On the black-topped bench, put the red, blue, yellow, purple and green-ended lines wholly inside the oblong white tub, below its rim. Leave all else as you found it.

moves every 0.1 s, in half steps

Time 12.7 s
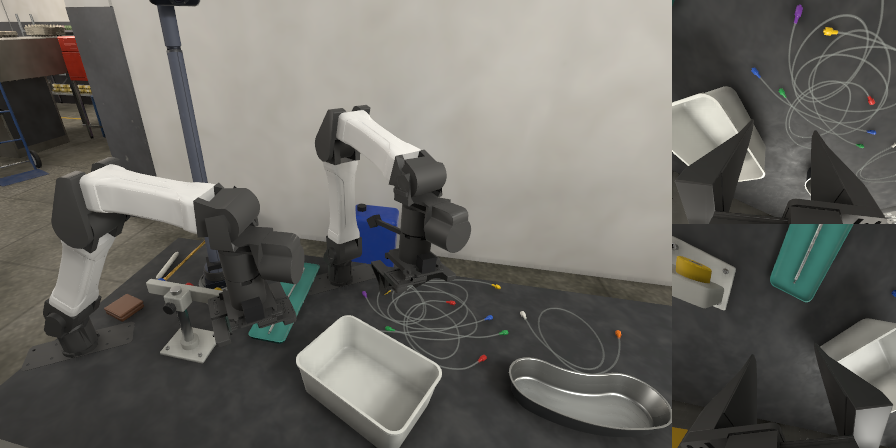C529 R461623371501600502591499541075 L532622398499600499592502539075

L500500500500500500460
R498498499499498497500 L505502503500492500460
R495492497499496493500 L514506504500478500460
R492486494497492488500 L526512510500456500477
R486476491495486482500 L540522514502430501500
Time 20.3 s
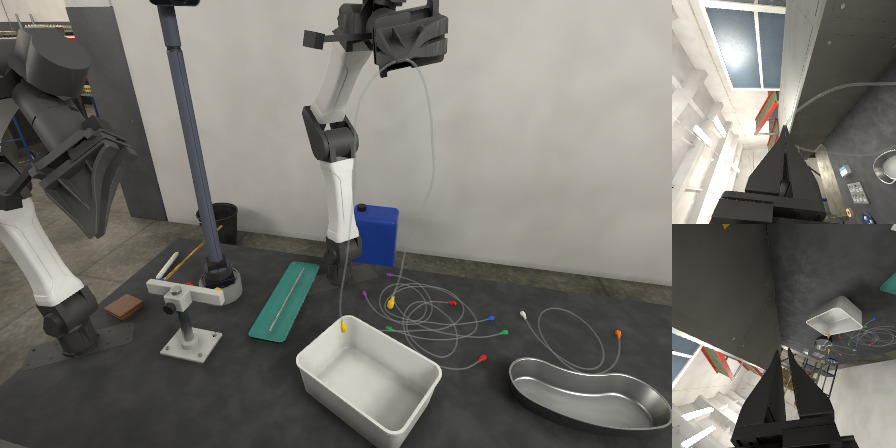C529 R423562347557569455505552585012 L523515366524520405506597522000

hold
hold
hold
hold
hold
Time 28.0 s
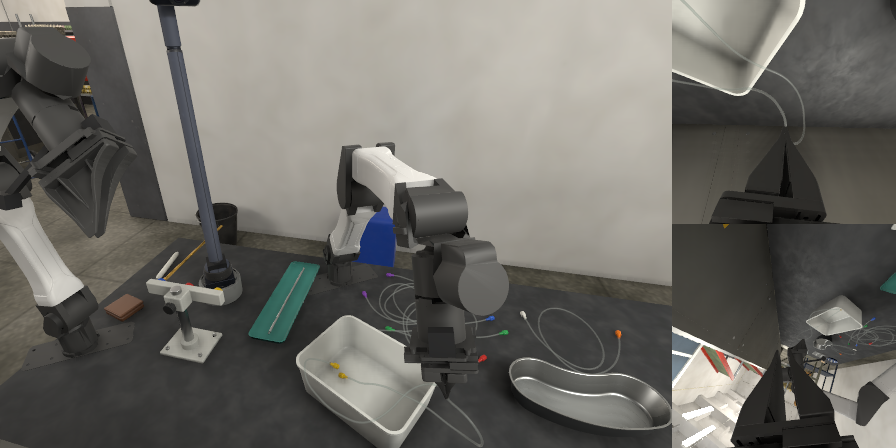C529 R423562347557569455505552585012 L537616331508594466595482475000

L436594627573610495500
L443582621560598499500
L453564606538580500500
L458546591515560501500
L458530571496534498500
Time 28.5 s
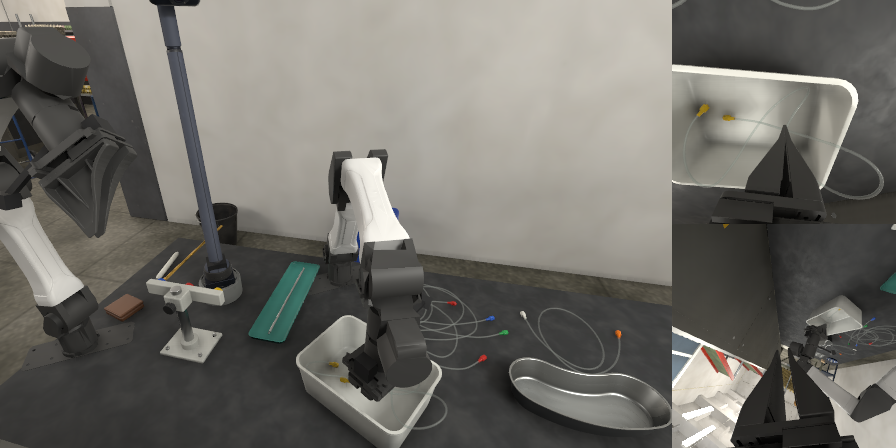C529 R423562347557569455505552585012 L526637354499600506568506427000

L456524552486508498500
L454522538482482496500
L450520532480460495500
L451514530483444494500
L452508528483440494500
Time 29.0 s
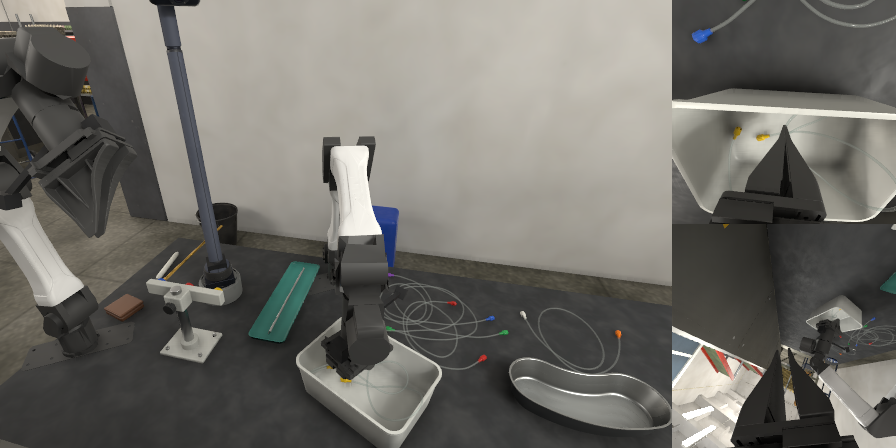C529 R423562347557569455505552585012 L517643367499600507571505429000

L461504522485444495500
L470500517486454496500
L481496507488466497500
hold
hold
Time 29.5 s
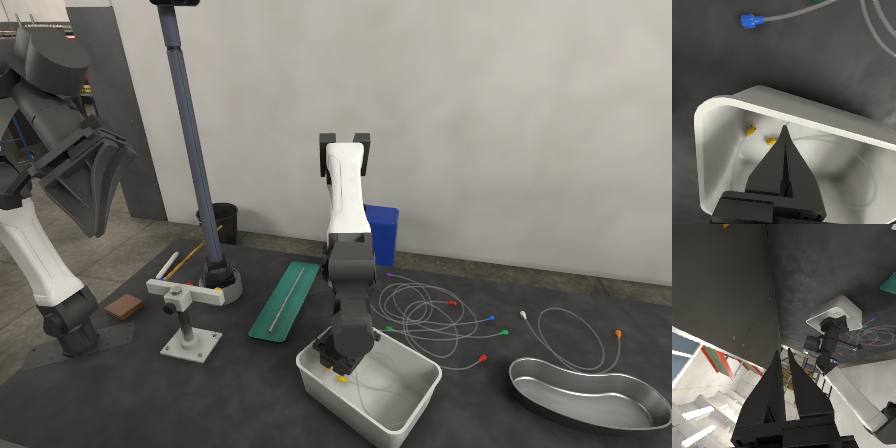C529 R423562347557569455505552585012 L512645371499600504585503448000

hold
L498492495
hold
hold
hold
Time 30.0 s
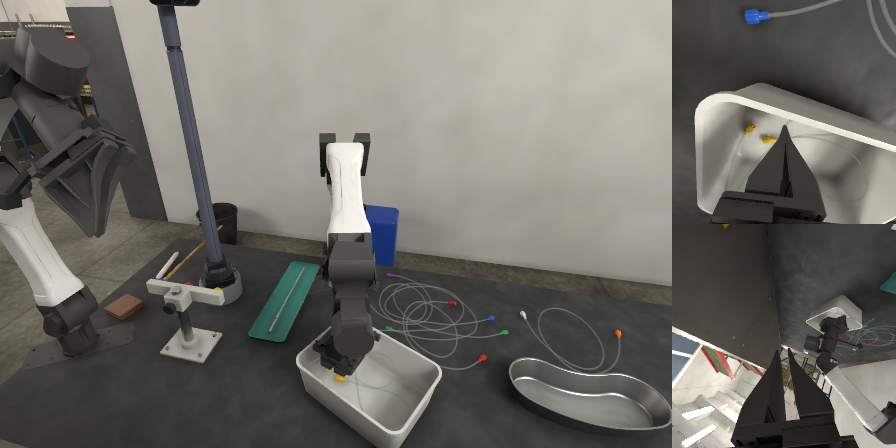C529 R423562347558569455505552585012 L512645371499600503587502450000

hold
hold
hold
hold
hold
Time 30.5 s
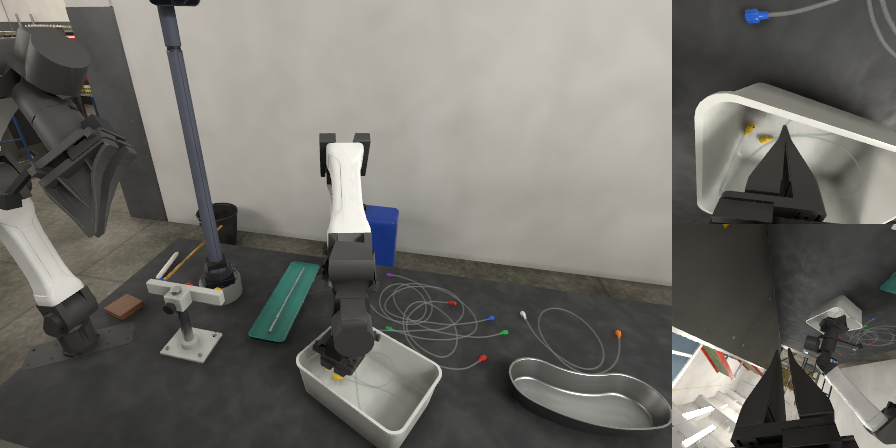C529 R423562347558568455505552585012 L512645371499600503587502450000

hold
hold
hold
hold
hold
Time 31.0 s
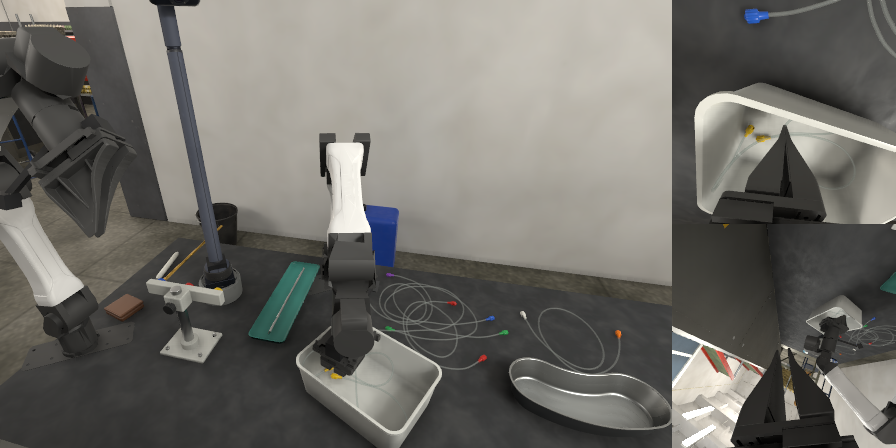C529 R423562347558568455505552585012 L512645371499600503587502450000

hold
hold
hold
hold
hold
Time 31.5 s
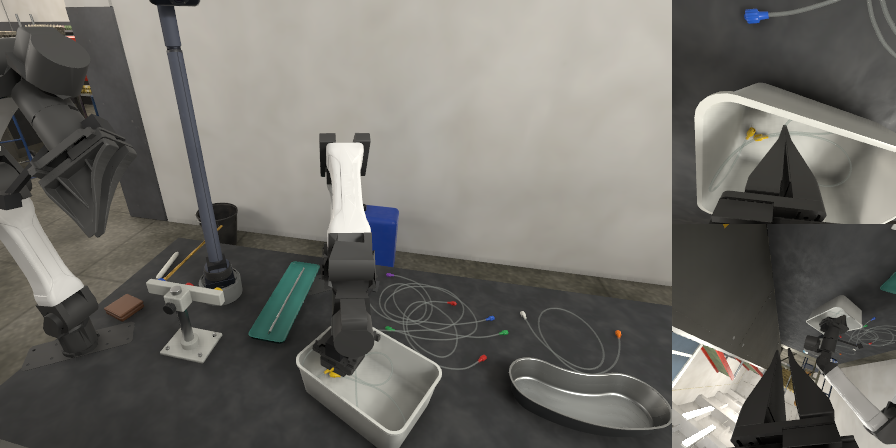C529 R423562347558568455505552585012 L512645371499600503587502450000

hold
hold
hold
hold
hold
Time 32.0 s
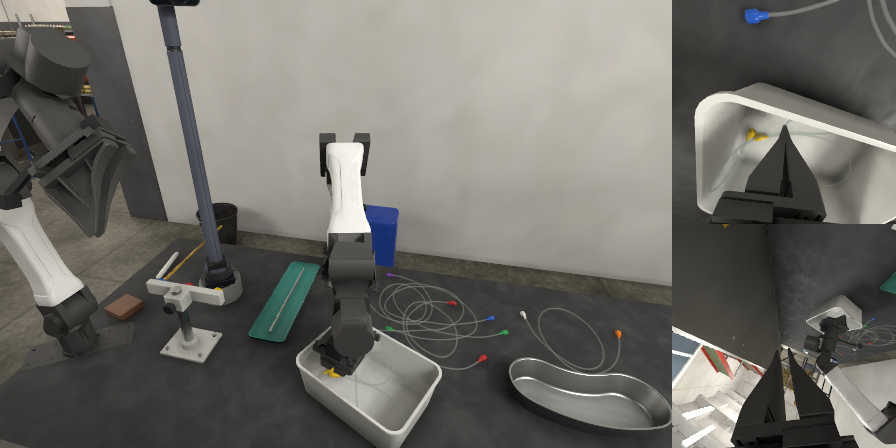C529 R423562347558568455505552585012 L512645371499600503587502450000

hold
hold
hold
hold
hold
